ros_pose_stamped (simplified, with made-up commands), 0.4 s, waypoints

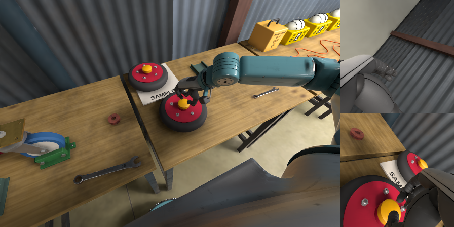R 447 -245 106, 0 0 -100, 93 38 0, 10, tips 17 29 107, 17 65 108, 7 43 74. L 434 438 631, 100 -9 2, -8 -96 -26, 96, tips 15 12 123, 21 -106 124, 4 -106 125. Base. Head -25 54. Camera 134 -31 535, 53 -25 -81, -42 -91 0
right_pose: {position: {x: 0.4465, y: -0.2449, z: 0.1056}, orientation: {x: -0.558, y: -0.830, z: 0.002, w: 0.001}}
right_gripper: {position: 0.0102}
right_thumb: {thumb_x: 0.0174, thumb_y: 0.0290, thumb_z: 0.1068}
right_index: {index_x: 0.0174, index_y: 0.0652, index_z: 0.1083}
right_middle: {middle_x: 0.0067, middle_y: 0.0433, middle_z: 0.0745}
left_pose: {position: {x: 0.4341, y: 0.4382, z: 0.6309}, orientation: {x: -0.688, y: 0.121, z: -0.713, w: 0.062}}
left_gripper: {position: 0.0960}
left_thumb: {thumb_x: 0.0151, thumb_y: 0.0119, thumb_z: 0.1231}
left_index: {index_x: 0.0212, index_y: -0.1056, index_z: 0.1243}
left_middle: {middle_x: 0.0041, middle_y: -0.1062, middle_z: 0.1253}
base: {forward: 0.0000, left: 0.0000, turn_left: 0.000}
head: {pan: -0.438, tilt: 0.941}

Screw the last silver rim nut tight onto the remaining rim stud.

right_pose: {position: {x: 0.4396, y: -0.2133, z: 0.0834}, orientation: {x: -0.374, y: -0.927, z: 0.001, w: -0.001}}
right_gripper: {position: 0.0104}
right_thumb: {thumb_x: 0.0174, thumb_y: 0.0288, thumb_z: 0.1068}
right_index: {index_x: 0.0170, index_y: 0.0652, index_z: 0.1082}
right_middle: {middle_x: 0.0066, middle_y: 0.0433, middle_z: 0.0746}
left_pose: {position: {x: 0.4340, y: 0.4382, z: 0.6310}, orientation: {x: -0.688, y: 0.121, z: -0.713, w: 0.062}}
